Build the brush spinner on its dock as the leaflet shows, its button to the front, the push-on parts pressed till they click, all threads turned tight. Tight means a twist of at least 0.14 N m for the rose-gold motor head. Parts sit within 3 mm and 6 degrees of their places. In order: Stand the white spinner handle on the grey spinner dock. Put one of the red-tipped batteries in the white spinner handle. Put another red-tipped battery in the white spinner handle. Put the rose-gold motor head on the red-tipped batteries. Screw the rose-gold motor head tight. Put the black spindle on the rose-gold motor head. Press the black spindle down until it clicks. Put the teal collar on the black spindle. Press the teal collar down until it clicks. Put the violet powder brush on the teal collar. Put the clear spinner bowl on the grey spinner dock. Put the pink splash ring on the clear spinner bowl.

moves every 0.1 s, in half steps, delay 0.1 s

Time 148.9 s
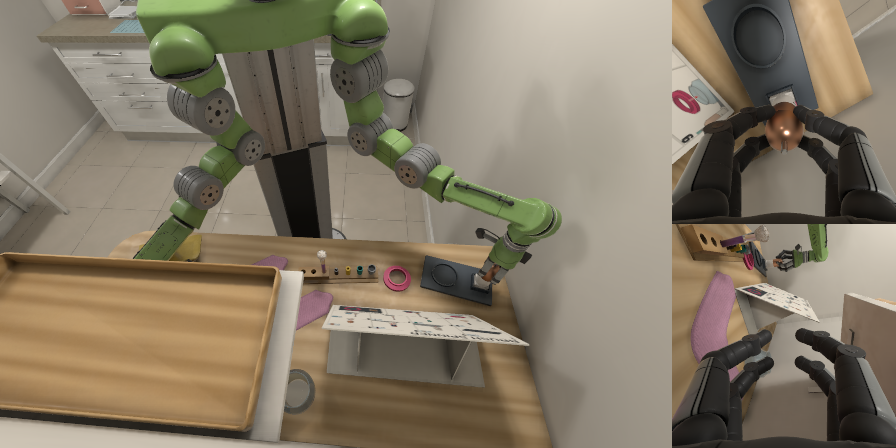C554 R421685322599509486507401486025t518479646i518521647m482521647r482479646e401649389 L605701349500600500572500569019t519517645i518483645m482482645r482518645e550647402

L498498501500614500500
L498498501500604500500
L500498503500582500500
L500498503500554500500t499483492i501526487m501527487r501473487
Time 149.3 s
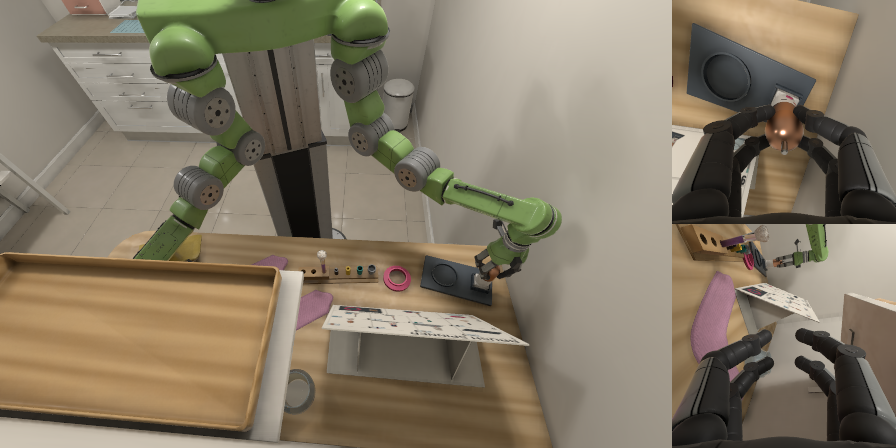C554 R421685322599509486507401486025t518479646i518521647m482521647r482479646e401649389 L605701349500600500600500499019t519517645i518482645m482483645r482518645e550649402

L500498503500526500500t499487495i501520491m501521491r501478491
Lt499485494i501524489m501524489r501475489e503532498
Lt499483492i501527486m501528486r501472486e503532498
L498498501t499481491i501529485m501529485r501470485
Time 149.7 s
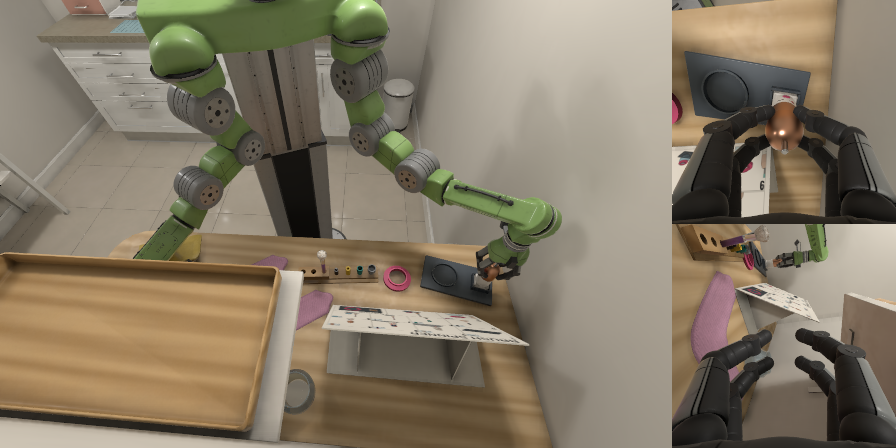C554 R421685322599509486507401486025t518479646i518521647m482521647r482479646e401649389 L605701349500600500598500482019t519517645i518482645m482482645r482518645e550651402

Lm501529485r501470485e502522499
Li501528486e502522499
Li501528486
hold
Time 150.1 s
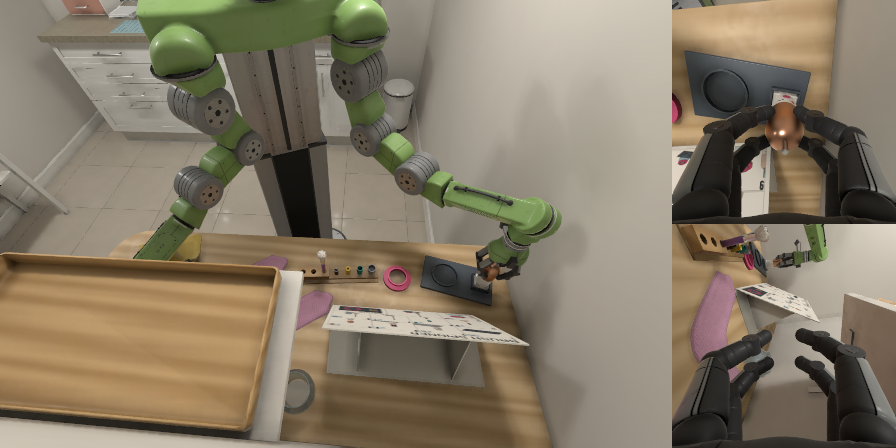C554 R421685322599509486507401486025t518479646i518521647m482521647r482479646e401649389 L605701349500600500598500482019t519517645i518483645m482483645r482518645e550653401

hold
L498498501500504500500
L498498501500508500500
L498498501498512501500
L498498501498516501500
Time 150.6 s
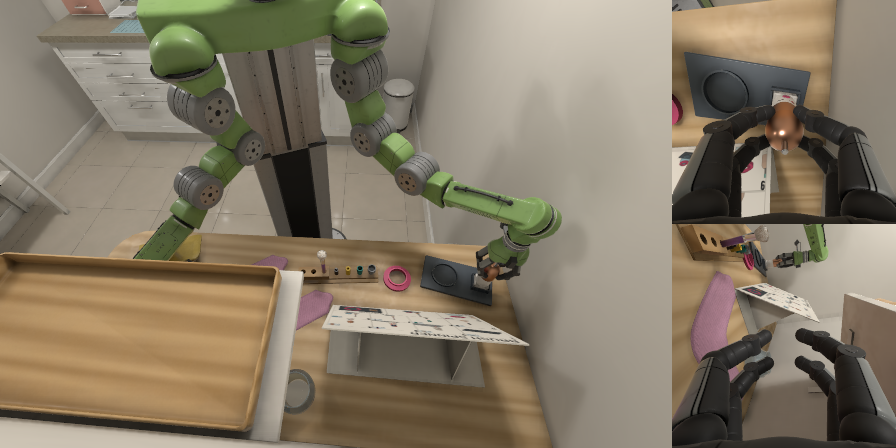C554 R421685322599509486507401486025t518479646i518521647m482521647r482479646e401649389 L605701349500600500598500480019t519517645i518483645m482483645r482518645e550653401

L498498501500518500500
L498498501499518498500
L498498501499518498500
L498498501500518500500
